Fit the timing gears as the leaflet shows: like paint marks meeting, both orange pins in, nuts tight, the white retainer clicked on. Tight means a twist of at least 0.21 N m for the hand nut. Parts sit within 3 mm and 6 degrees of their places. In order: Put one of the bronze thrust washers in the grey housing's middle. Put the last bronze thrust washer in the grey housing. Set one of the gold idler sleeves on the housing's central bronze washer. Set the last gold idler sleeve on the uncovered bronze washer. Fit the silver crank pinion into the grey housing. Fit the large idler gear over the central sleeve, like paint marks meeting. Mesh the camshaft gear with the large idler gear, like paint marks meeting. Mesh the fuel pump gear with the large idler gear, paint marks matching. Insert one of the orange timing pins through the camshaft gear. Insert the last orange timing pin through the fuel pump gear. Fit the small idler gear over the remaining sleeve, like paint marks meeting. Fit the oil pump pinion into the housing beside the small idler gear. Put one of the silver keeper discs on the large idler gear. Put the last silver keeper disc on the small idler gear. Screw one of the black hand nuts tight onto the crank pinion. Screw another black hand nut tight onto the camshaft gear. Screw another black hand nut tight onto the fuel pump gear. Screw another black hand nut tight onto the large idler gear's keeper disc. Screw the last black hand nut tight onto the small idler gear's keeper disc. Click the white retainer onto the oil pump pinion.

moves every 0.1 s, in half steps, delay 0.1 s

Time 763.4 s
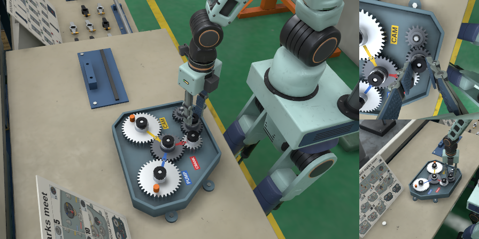C549 R524679410500600500572500570032e570535417

hold
hold
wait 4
R500500500500500500515
R500500500500500500509
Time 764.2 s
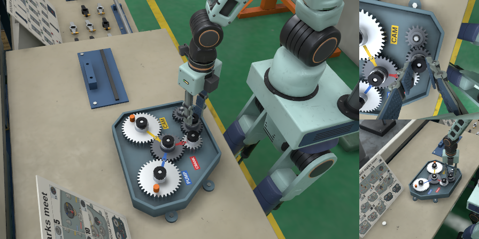C549 R524679410500600500572500570031e570535417

hold
hold
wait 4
R500500500500500500478
hold
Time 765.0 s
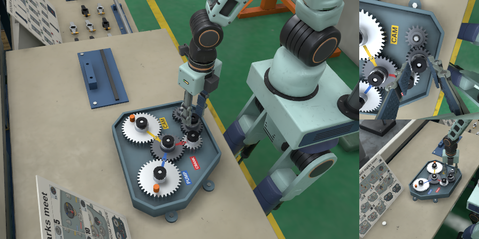C549 R524679410500600500572500570040e570535417

hold
hold
hold
hold
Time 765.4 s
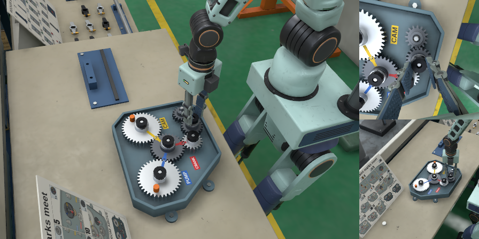C549 R524679410500600500572500570032e570535417

hold
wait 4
R500500500500500500515
R500500500500500500509
hold
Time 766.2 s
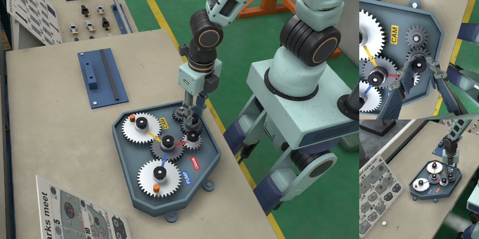C549 R524679410500600500572500570032e570535417

hold
hold
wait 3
R499500498500500500478
hold
